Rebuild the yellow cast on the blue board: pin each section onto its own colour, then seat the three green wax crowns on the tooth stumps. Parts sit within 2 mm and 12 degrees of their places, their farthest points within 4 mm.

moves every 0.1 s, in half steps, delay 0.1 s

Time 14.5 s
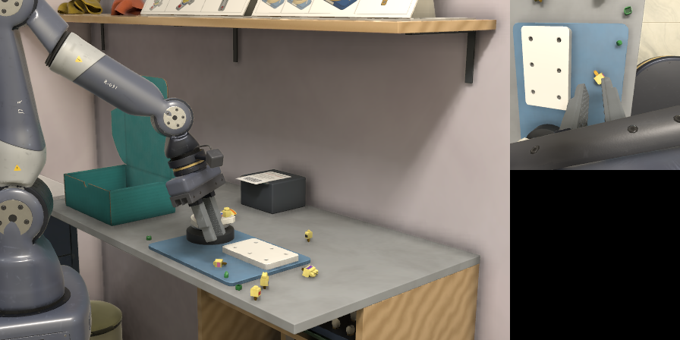C513 R482603572535593494458510410019e396497565

R500502500492490476500
R500502497490490472500
R500502497489490471500
R501504499489492471500
R501504499489492474500
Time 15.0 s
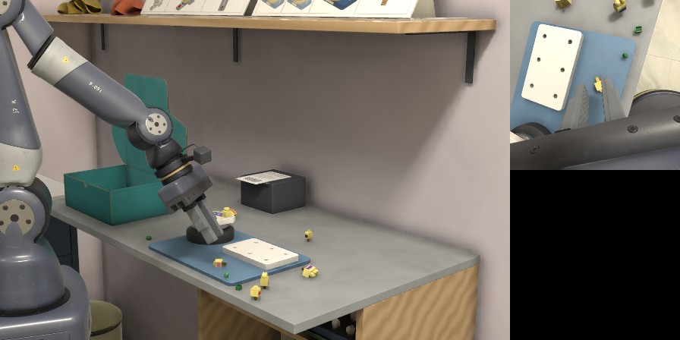C513 R482604572556582490470509405019e391497564

R501504499489492479500
R501506499490494481500
R501508499490494481500
R501508499489494479500
R503510497489496477500
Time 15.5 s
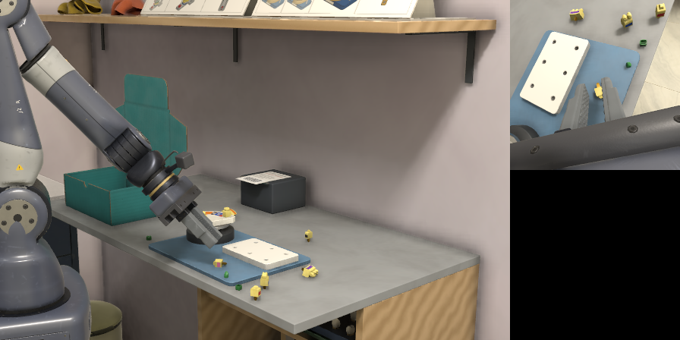C513 R482606572572569487478504403019e396497566

R504512498489494477500
R504516501490494478500
R501516501493496483500
R500514503495498490500
hold
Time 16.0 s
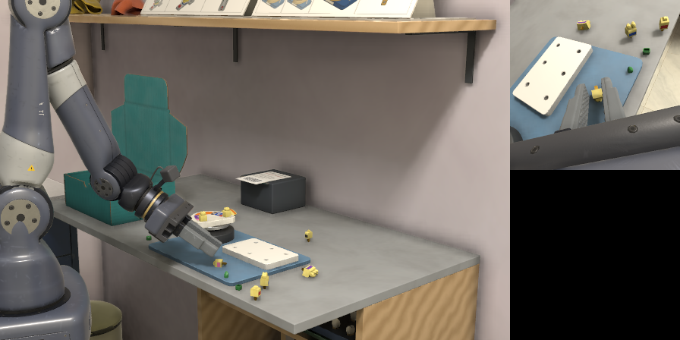C513 R482610573583553485483500402019e412499573

hold
hold
R503504500501498499500
R506510500
R504514498
